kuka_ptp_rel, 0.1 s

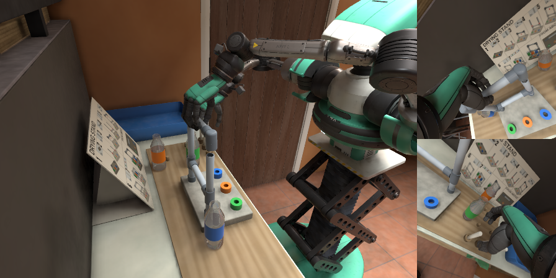R joints 80 88 -69 132 63 -67 51, 452 -298 156, -1 0 -100, 100 -4 -1, 53, tips 14 13 124, 24 81 125, 6 81 125, -10 40 66, -22 39 60. L joints 138 9 -116 75 102 -64 60, 592 -40 321, -1 -1 -100, -100 6 1, 17, tips 15 -30 124, 21 -63 126, 4 -62 126, -13 -62 122, -27 -58 109. Torso joints 226. Camera 811 553 639, -33 -79 -51, -92 38 1

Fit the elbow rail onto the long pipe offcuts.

R: GRIP(52.8)
L: PTP_REL {A1 -0.25, A2 0.59, A3 -0.03, A4 1.03, A5 -0.55, A6 0.88, A7 0.04}
L: GRIP(3.3)
L: SET_thumb({thumb_x -0.1, thumb_y 1.2, thumb_z 0.5})
